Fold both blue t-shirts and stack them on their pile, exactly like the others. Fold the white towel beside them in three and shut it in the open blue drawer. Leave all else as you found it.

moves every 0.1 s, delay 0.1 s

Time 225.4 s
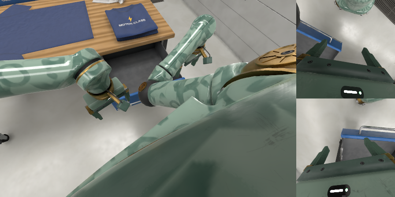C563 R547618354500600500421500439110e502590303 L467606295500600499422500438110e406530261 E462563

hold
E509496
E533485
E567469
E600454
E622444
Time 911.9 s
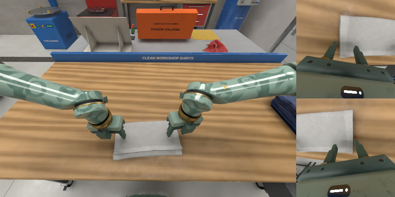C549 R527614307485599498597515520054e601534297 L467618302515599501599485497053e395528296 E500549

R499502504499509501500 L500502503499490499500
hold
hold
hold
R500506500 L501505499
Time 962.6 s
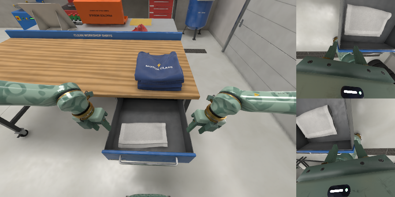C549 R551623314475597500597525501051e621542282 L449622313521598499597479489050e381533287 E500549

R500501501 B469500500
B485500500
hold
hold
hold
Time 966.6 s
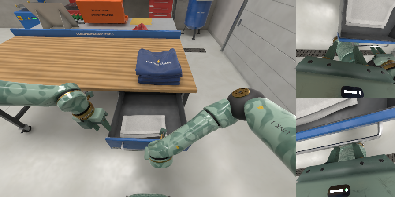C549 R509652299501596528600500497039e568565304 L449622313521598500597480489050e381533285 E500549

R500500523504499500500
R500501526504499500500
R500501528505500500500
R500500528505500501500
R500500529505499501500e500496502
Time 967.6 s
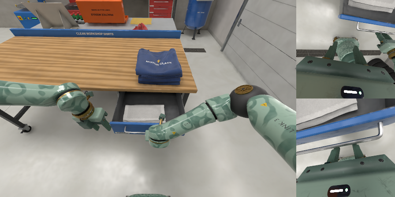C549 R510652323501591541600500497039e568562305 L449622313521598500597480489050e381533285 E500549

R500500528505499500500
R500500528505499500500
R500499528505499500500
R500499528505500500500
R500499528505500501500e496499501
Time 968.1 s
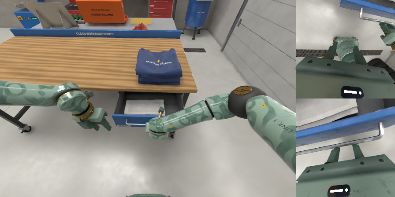C549 R510653335501588548600500497039e568563305 L449622313521598500597480489050e381533284 E500549

R500499528504499501500
R500499529504499500500
R500499529505499500500
R500498528505499500500
R500498528505499500500
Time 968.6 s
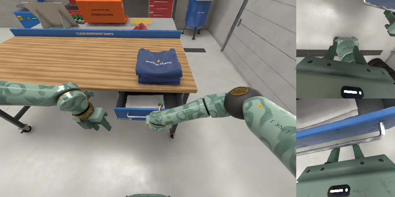C549 R510653349501584554600501497039e566564305 L449622313521598500597480489050e381533284 E500549

R500499527505499500500
R500499526504499500500
R499499523503499500500
R499499519503499500500
R499499517503499500500
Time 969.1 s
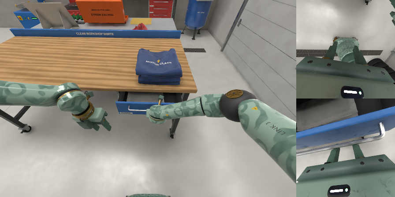C549 R511653360501581559600501497039e563566304 L449622313520598500597480489050e381533284 E500549

R499499516503499500500
R499499513
R499499510502499500500
R499499509
R499499509
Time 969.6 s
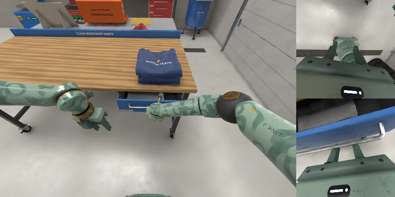C549 R511653366502578562600501497039e561567304 L449622313521598500597480489050e381533284 E500549

R498499507
hold
hold
R498499504
R498499506501499500500
R498499508
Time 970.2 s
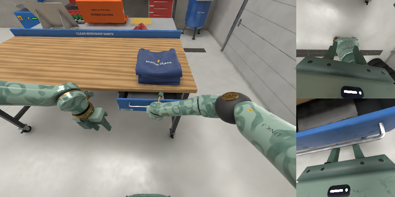C549 R511653367502578562600501497039e561568303 L449622313521598500597480489050e381533285 E500549

R498499508501498500500
R498500508
R498500508502499500500
R498500508
R498500509
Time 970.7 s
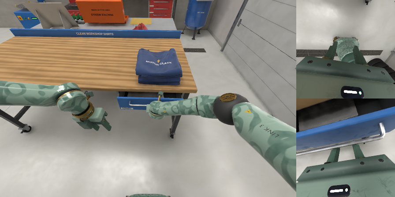C549 R511653370502577564600500497040e559569303 L449622313521598500597480489050e381533285 E500549

R498500509501498500500
R498500508
R498499508
R498499508501499500500
R498499509
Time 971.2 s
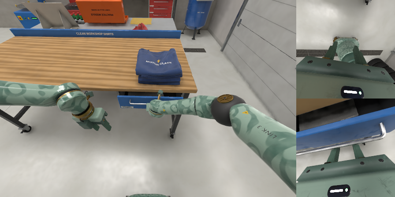C549 R511653373502576565600500497039e558570303 L449622313521598500597480489050e381533284 E500549

R498499509501498500500
R498499509
R498499508501498500500
R498499508
R498499508
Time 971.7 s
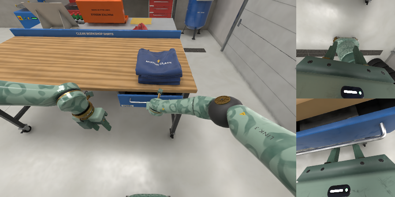C549 R511653376501575566600500497039e556571302 L449622313521598500597480489050e381533284 E500549

R498499509
R498499509
R498499508
R499498508
R499498509
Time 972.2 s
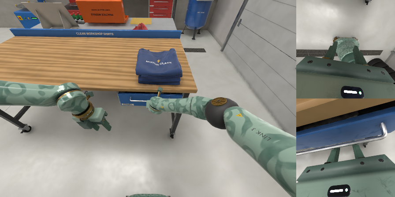C549 R511653379501575566600500498039e553572301 L449622313521598500597480489050e381533284 E500549

R499498509
R499498508
R499498508
R499498509
R499498509
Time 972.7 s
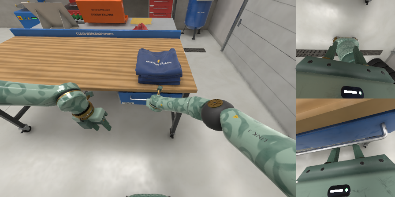C549 R511653382501575566600500498039e551573301 L449622313521598500597480489050e381533284 E500549

R499498508
R499497508
R499496510
R500500500500500500500
hold
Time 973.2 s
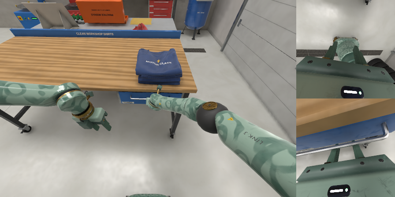C549 R511654384502575566600501497039e547574300 L449622313521598500597480489050e381533285 E500549

hold
hold
hold
hold
R503497487499500500511 L500500500500500500505
